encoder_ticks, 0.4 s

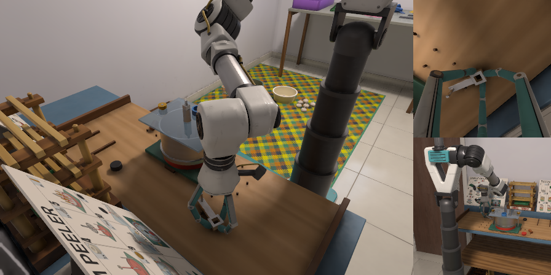R joints 45 16 -70 75 47 -82 42, 576 -52 30, 0 0 -100, 98 20 0, 22, tips 0 -22 198, 9 5 196, -17 11 199. Torso joints 538. Base. Camera 866 172 567, -60 -53 -60, -65 76 -2
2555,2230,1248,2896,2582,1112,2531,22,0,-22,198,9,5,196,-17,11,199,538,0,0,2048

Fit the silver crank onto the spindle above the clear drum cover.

2565,2338,1289,3070,2623,1025,2503,7,0,-4,193,4,2,195,-2,-12,190,538,0,0,2048
